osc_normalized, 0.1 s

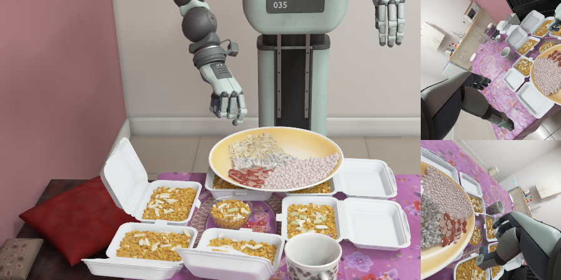R 595 -141 922, 15 -8 -99, 79 61 7, 29, tips 13 11 91, 13 68 91, 5 37 62, -8 34 55. L 515 158 1075, 0 0 -100, -100 0 0, 81, tips 13 10 103, 18 -89 104, 3 -89 105, -11 -90 102. Camera 1743 -33 1482, -88 -11 -46, -10 99 -5

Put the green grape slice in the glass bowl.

[-0.056, -0.012, 0.013, 0.000, 0.000, 0.000, 0.28, 0.000, 0.000, 0.000, 0.000, 0.000, 0.000, 0.000, 0.000, 0.000, 0.000, 0.000, 0.000, 0.000, 0.000, 0.000, 0.000, 0.000, 0.000, -1.00, 0.000, 0.000, 0.000, 0.000, 0.000, 0.000, 0.000, 0.000, 0.000, 0.000, 0.000, 0.000]
